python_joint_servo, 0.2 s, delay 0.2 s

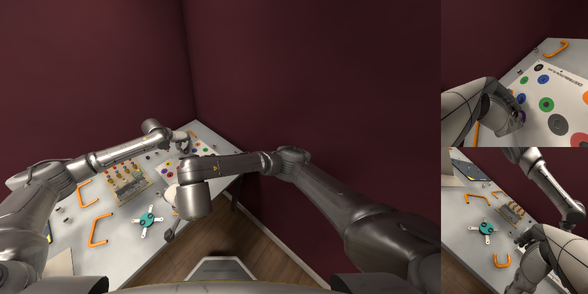R joints 59 13 -69 123 -148 92 -125, 339 146 917, 3 -4 -100, 64 77 -1, 104, tips 9 -10 133, 25 112 135, 7 113 135, -11 113 131. L joints 45 50 -57 98 60 -47 3, 681 192 846, 4 2 -100, -64 77 -1, 11, tips 16 -37 134, 25 -65 135, 6 -64 135, -11 -47 60. Torso joints 760. Base. Camera 136 1 1458, 68 -1 -73, -1 -100 0
right.servo_j([1.031, 0.224, -1.202, 2.142, -2.581, 1.599, -2.185])
right.gripper.move(0.104)
right.move_thumb(0.009, -0.010, 0.133)
right.move_index(0.025, 0.112, 0.135)
right.move_middle(0.007, 0.113, 0.135)
right.move_ring(-0.011, 0.113, 0.131)
left.servo_j([0.779, 0.869, -0.995, 1.708, 1.050, -0.820, 0.048])
left.gripper.move(0.011)
left.move_thumb(0.016, -0.037, 0.134)
left.move_index(0.025, -0.065, 0.135)
left.move_middle(0.006, -0.064, 0.135)
left.move_ring(-0.011, -0.047, 0.060)
torso.move(0.760)
base.move(0.000, 0.000, 0.000)

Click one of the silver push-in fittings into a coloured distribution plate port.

left.servo_j([0.776, 0.865, -0.996, 1.703, 1.047, -0.815, 0.045])
left.gripper.move(0.000)
left.move_thumb(0.014, -0.045, 0.131)
left.move_index(0.025, -0.062, 0.134)
left.move_middle(0.006, -0.060, 0.133)
